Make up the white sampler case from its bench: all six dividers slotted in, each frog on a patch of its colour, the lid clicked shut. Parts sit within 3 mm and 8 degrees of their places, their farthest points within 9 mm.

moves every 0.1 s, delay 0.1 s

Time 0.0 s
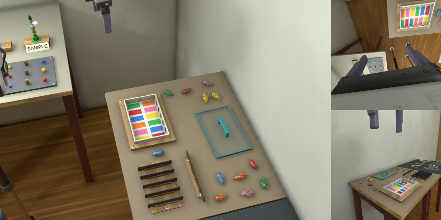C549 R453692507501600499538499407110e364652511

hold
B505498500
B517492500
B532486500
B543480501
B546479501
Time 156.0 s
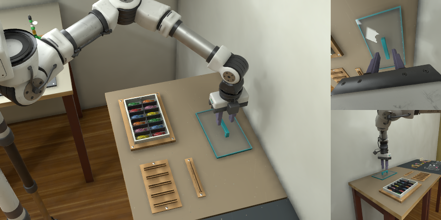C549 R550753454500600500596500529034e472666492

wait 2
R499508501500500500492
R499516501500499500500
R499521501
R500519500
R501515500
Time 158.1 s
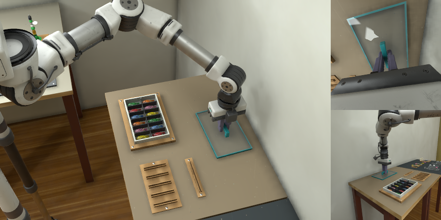C549 R550763455500600500595500530011e473671491

R498476500
R493472501
R480479504
R464491507500501500500
R448499511
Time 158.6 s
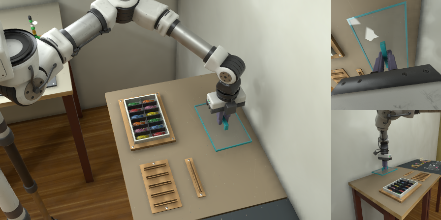C549 R545753456501600500595499530011e466663496

R438501512500501501500
R432501513500501501500
R431501513500502501500
R431500513
R432501513
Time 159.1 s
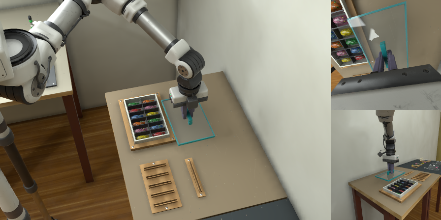C549 R513753461501600500596499527011e442655508

R437504512500501501500
R445506510
R462506506
R479504504500501500500
R492502502
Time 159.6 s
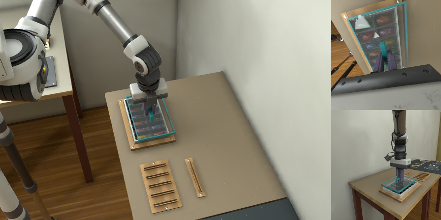C549 R487755466501600500596499526011e422651512

hold
hold
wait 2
R500502500
R500504500
R500505500
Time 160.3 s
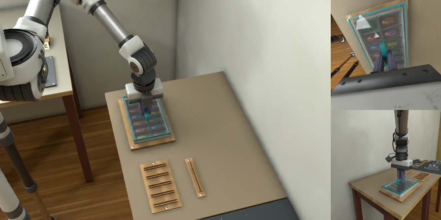C549 R486756466501600500597499525011e422651512

R500506500
R500506500
R500506500
R500506500
R500509500
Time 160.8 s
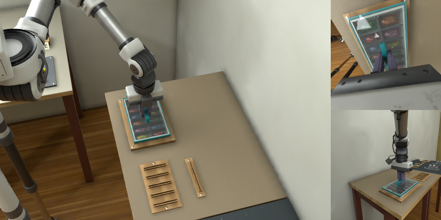C549 R486758466501600500597499525011e422653513

R500511500
R500513500
R500515501
R500516501
R501501500
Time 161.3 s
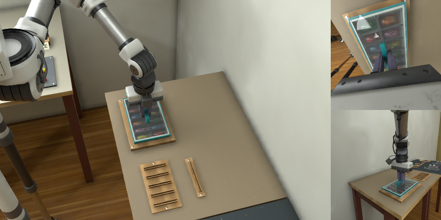C549 R486758466501600500597499525012e423653513

hold
hold
hold
hold
hold
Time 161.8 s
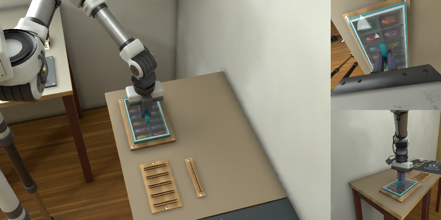C549 R486758466501600500597499525011e423653512

R500501500
R500501500499500500529
hold
hold
hold
hold
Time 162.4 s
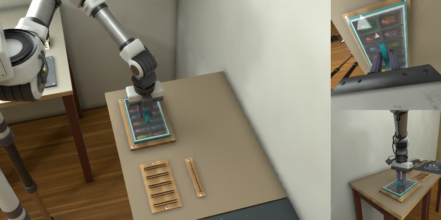C549 R486759466500600499597500525035e423653513

hold
R500499500
R500492500
R500482500
R498463499e482488499
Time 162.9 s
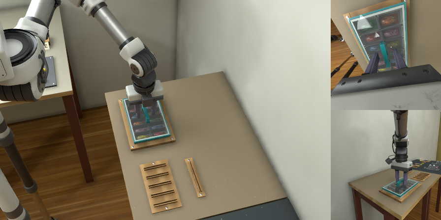C549 R486755466501600499597500525040e422651512

R493448498e469490500
R480444495e458495500
R470451493e455490497
R471469493e465490495
R479486496e476500498
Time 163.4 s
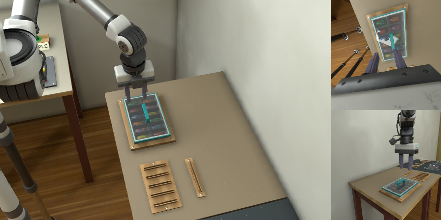C549 R476732464501600499597499525040e403645511

R489497498e488509501
hold
hold
hold
hold
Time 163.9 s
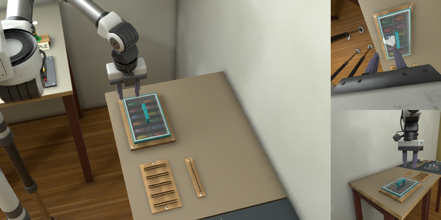C549 R474731463501600499597499525040e400648511

hold
hold
hold
hold
hold
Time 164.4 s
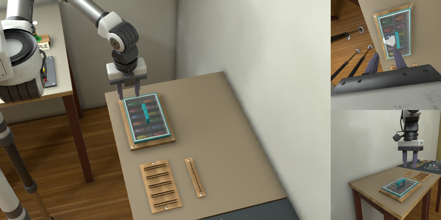C549 R474731463501600499597499525040e400648511

done
